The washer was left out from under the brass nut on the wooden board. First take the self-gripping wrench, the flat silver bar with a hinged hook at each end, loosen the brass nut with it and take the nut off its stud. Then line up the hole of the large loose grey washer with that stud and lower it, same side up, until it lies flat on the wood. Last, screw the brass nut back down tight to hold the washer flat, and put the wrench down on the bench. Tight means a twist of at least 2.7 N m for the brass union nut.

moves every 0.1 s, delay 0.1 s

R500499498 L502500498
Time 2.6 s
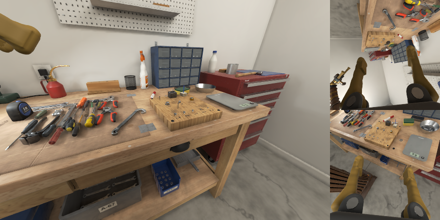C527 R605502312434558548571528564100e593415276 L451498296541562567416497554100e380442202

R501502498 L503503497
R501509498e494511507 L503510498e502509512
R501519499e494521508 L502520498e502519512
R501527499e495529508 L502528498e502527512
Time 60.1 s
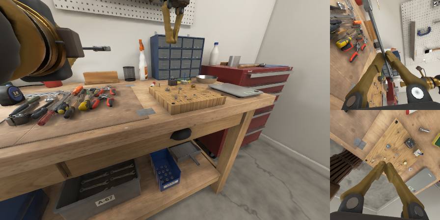C527 R508492361495600508568497574000e572444308 L449497316463500593500400500004e415446254

R529533522503526502500
R529535521503526503500
R526537518503526503500
R523540516503526503500
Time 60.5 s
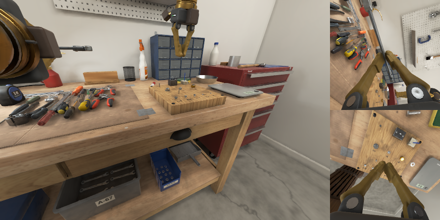C527 R519504370496599512588498548000e579450308 L442497313456500590500400500004e412447252

R520543513503524502500 L501499498
R517546510503522502500
R513545507502518502500e489529510
R509542504
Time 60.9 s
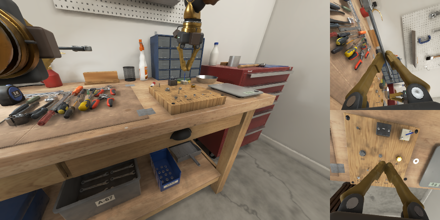C527 R524516375497599516597499526000e582454309 L442498313456500590500400500004e412447252

R505531501
R503518499
hold
hold
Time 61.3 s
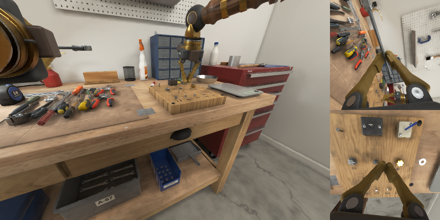C527 R526528376497599517599500516000e583460310 L442497313456500590500400500004e412447252

hold
hold
R506503503 L501499498494500513500
R511507508 L501499498487500526500
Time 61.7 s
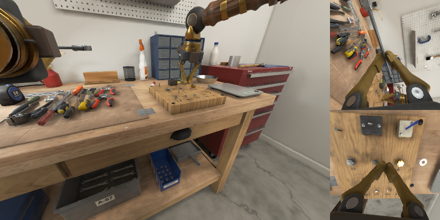C527 R527529377497599517599500517000e583460311 L442497313456500590502400501004e413446252

R512513509 L502499499482500537500
R510515506 L502499499480500541500
R509512503 L501499498479500542500
R509507500 L500499498479499541500
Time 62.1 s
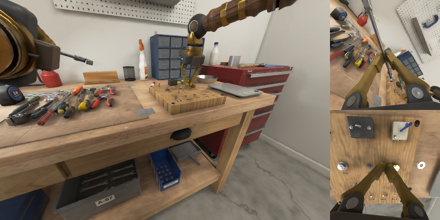C527 R529533379497599517599500517000e582462311 L442497313457499590538409518004e419440253

R509502494 L501499498479499541500
R511502489 L502499499479499541500
R515502485 L502499499479500542500
R519502484 L502498498479500542500
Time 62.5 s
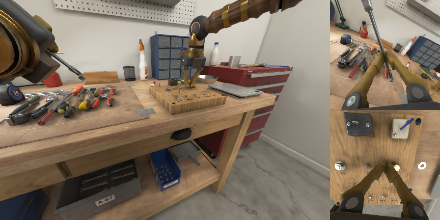C527 R530533378496598517598501517000e584462311 L442498313457500590574443536004e431432252

R522502489 L502498498479500542500
R524501495 L502499498479499541500
R524500501 L502499499480499541500e525496501
R521498504 L501499499480499541500e513501502
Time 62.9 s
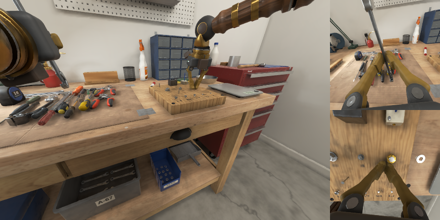C527 R537534375497599517599501517000e591462308 L442497313457500590590498543004e446425250

R518498506 L501499499480500541500e498505504
R515498511 L501499499479500542500e496505504
R509498515 L501499499479500542500e495505504
R503498518 L501500499479500542500e497505504
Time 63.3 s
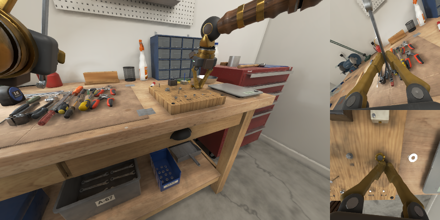C527 R541534377497599516599500517000e592463308 L442497313457500590582542539004e448425250

R498498519 L500500499479500541500e499505504
R493498518 L500500499479500541500e496506504
R490499514 L500500499480499541500e493506505
R486499511 L500499498480500541500e493507505
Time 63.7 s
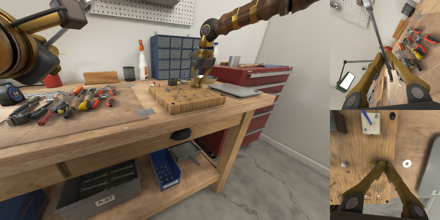C527 R542534384498599516599500516000e587464310 L442497313457500590546586522004e448425250

R481499507 L500500499480500541500e497506504
R476499501 L499500499480500539500e496505504
R476499494 L500499498486500529500
R479498489 L501498497e494506504
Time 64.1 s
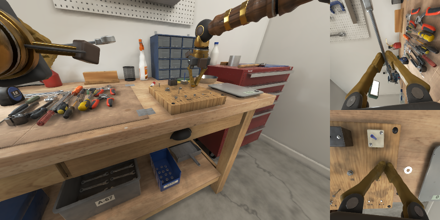C527 R537534387497598517599500516000e581465311 L442498313457500590505600503004e449425250

R483497485
R487498482
R491498477
R498498472
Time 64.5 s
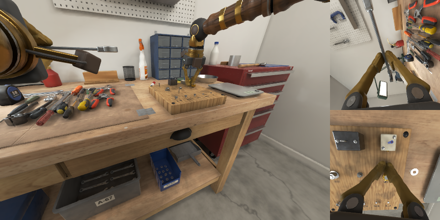C527 R532533385496598518599500517000e580464311 L442498313457500590500600500004e448425249

R505498472
R511498471
R516500478
R520502484
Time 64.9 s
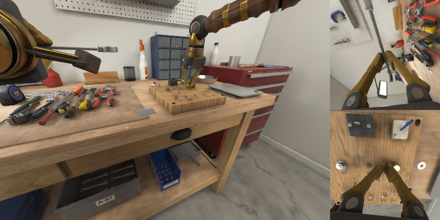C527 R530533378496598518598501518000e584462311 L442497313457499590500600500004e448425250

R522502490
R524501494
R524500501
R521499504
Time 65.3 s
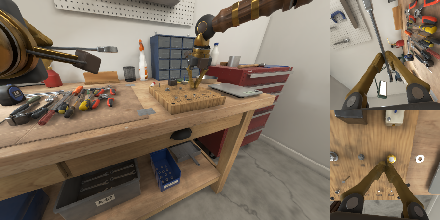C527 R536533375497598517599500517000e590462309 L442497313457499590500600500004e448425250

R518498506
R515498511
R510498515
R502498517
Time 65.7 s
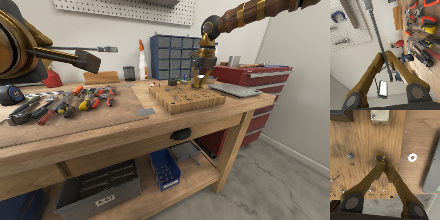C527 R541533378497599516599500517000e592462308 L442497313457499590500600500004e448425250

R497498519
R494498518
R494499511
hold
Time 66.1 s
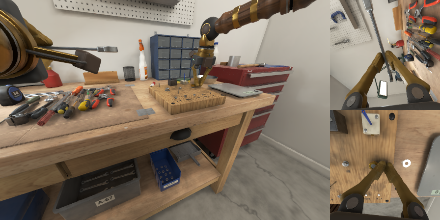C527 R542533383497599516599500516000e588463310 L442497313457499590500600500004e448425250

hold
hold
hold
R496499497
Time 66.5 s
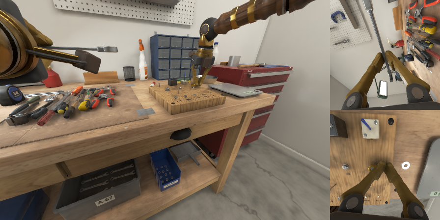C527 R542533385497599517599500517000e587464310 L442497313457499590500600500004e448425250

R493499499
R489499502
R484499503
R479499500
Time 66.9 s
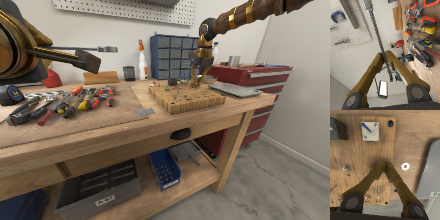C527 R541533386497598517599500516000e586464310 L442497313457499590499600500004e448425250

R477499495
R479499491
R481498487
R485498483
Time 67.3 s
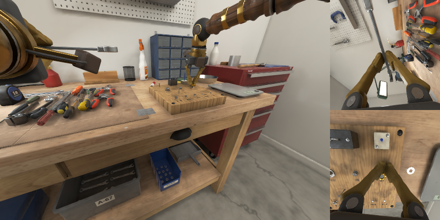C527 R535533387497598517599500516000e581464312 L442497313457500590500600500004e448425250

R489498479
R494498474
R502498472
R508498471
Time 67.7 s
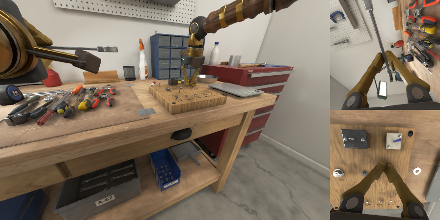C527 R530533383496598518598501518000e581463311 L442498313457500590500600500004e449425249

R515499473
R518501481
R520502487
R523502492
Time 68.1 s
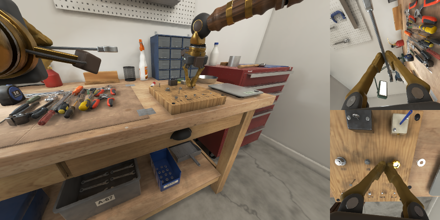C527 R532532376496598517598501517000e586461310 L442497313457500590500600500004e448425250

R524501498
R523499503
R519498505
R517498509
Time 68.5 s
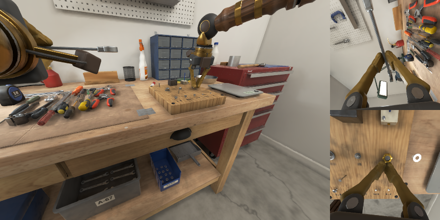C527 R538533375497599517599500517000e591461308 L442497313457500590500600500004e448425250

R513498513
R506498517
R500498518
R495498519
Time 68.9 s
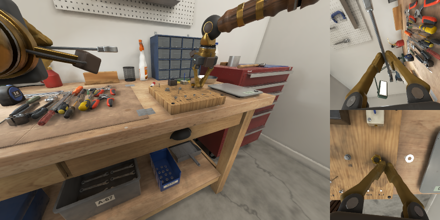C527 R543532380497599516599500516000e591462308 L442497313457499590500600500004e448425251

R491499516
R487498513
R483498509
R478499504
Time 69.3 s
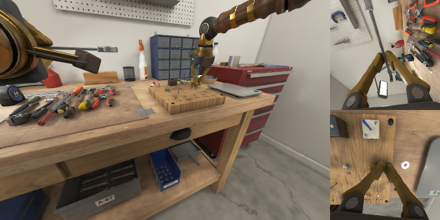C527 R541532386497599517599500516000e586463310 L442497313457499590499600500004e448425250

R476499497
R478499491
R481498486
R486498483
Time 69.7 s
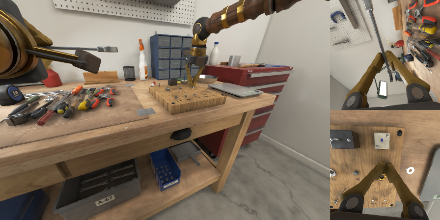C527 R534532387497598518599500516000e580463312 L442497313457500590500600500004e448425250

R489498479
R495498474
R500498475
R501499478
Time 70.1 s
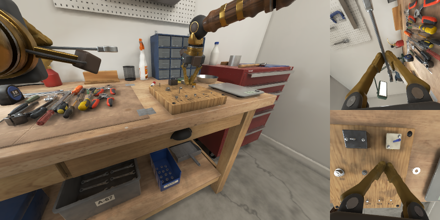C527 R530532382496598518598501518000e582462311 L442498313457500590500600500004e449425249

R500496480
R493491483
R489488484
R490488487
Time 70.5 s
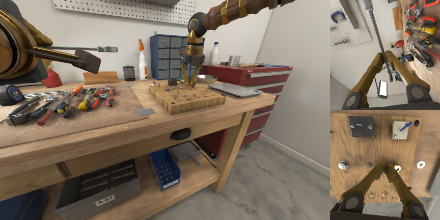C527 R528531378497598517599500517000e582460310 L442497313457500590500600500004e448425250

hold
hold
hold
hold
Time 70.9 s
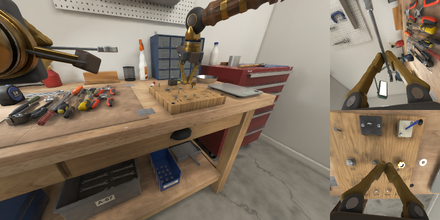C527 R526529376497599517599500516000e582459310 L442497313457500590500600500004e448425250

hold
hold
hold
R506500502
R510502507
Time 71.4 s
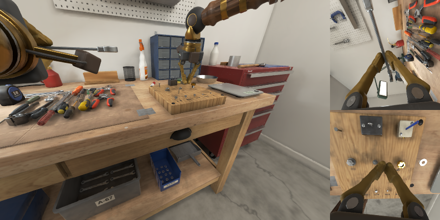C527 R526528376497599517599500517000e582459310 L442497313457500590500600500004e448425250

R512506508
R510509507
R510508503
R510505500
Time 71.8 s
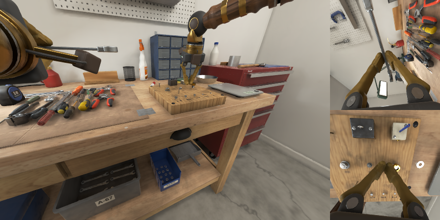C527 R529531379497599517599500516000e582460311 L442497313457500590500600500004e448425250

R509501494
R511500489
R514500485
R519501484
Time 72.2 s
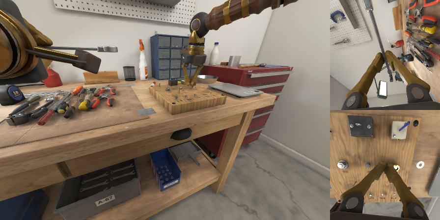C527 R530531378496598517598501518000e586460310 L442497313457500590500600500004e449425250

R524501488
R528501495
R524501501
R522500505
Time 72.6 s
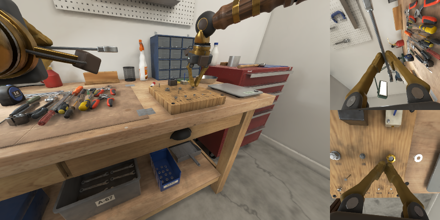C527 R536531375497598517599501517000e589460309 L442497313457499590500600500004e448425250

R518499507
R516499512
R509499516
R501499518
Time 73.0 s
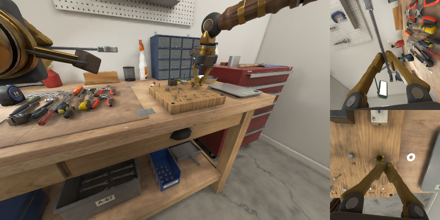C527 R542531378497599516599500517000e592461308 L442497313457499590500600500004e448425250

R496498519
R492498517
R489499513
R485499511
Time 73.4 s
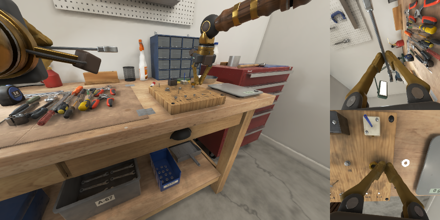C527 R542531384498599516599500516000e586462310 L442497313457499590499600500004e448425250

R485499509
R488498506
R496490502
R501482499500501500500
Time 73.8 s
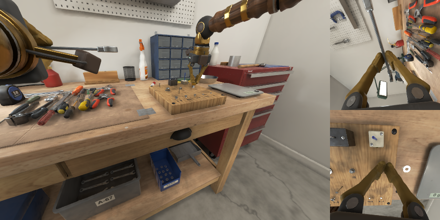C527 R539531388497599517599500517000e583463311 L442497313457500590500600500004e448425250

R500481491495500499500
R497485483491500498534
R496492476487500497500
R496496474486504497500
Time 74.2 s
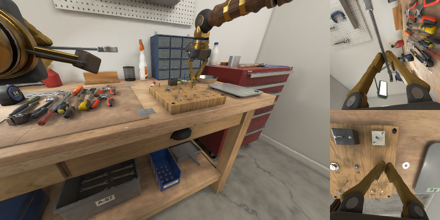C527 R538526386498599511599500517006e580461312 L442497313457500590500600500004e448425250

R497498479490522499500
R499498487494543500500
R501498492498560500500
R502498495499567499500
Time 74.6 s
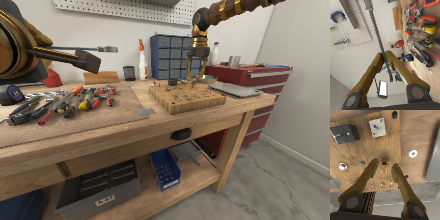C527 R537525381500600500599500489034e577461312 L442497313457500590500600500004e448425250

R501499496500570499500
R501499497500571499500
R502499496500572499500
R502498496501568500500
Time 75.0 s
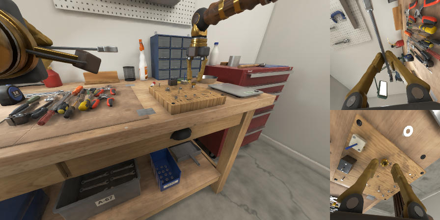C527 R536526381500600499563499422034e576460312 L442497313457500590500600500004e448425250

R502499496501550500500
hold
R502499496500512500500
hold
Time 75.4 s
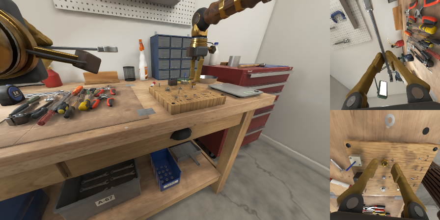C527 R536526381500600500515500401034e576458312 L442497313457500590500600500004e448425250

hold
hold
hold
R502500496500508499500
R502501496500516499500
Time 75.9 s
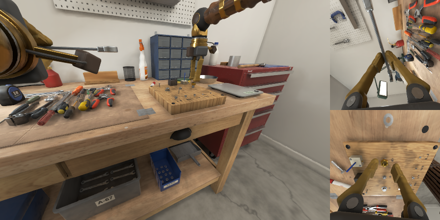C527 R536525381500600500514500401034e576458312 L442497313457500590500600500004e448425250

R502502496500522499500
R502502497500525500500
R502502497500526500500
R502503496501526500500
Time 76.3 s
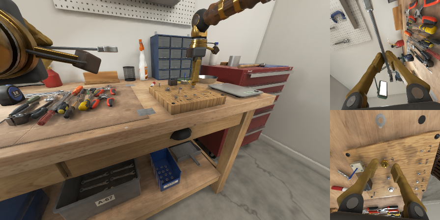C527 R537526381500600499490499400034e575458312 L442497313457500590500600500004e448425250

R502503496501526499500
R502503496501525499500
R501506496500519500500
R502509496500512500500
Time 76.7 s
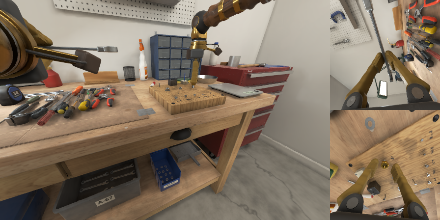C527 R537528381500600500462500407034e575458312 L442497313457500590500600500004e448425250

R502508496500506500500
hold
hold
hold
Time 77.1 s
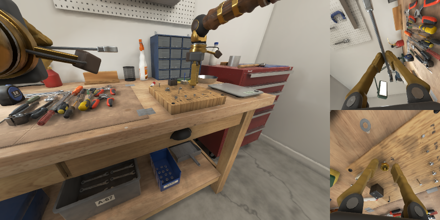C527 R536530381500600500455500410034e575459312 L442497313457500590500600500004e448425250

R502499496500500500479
hold
hold
hold
hold
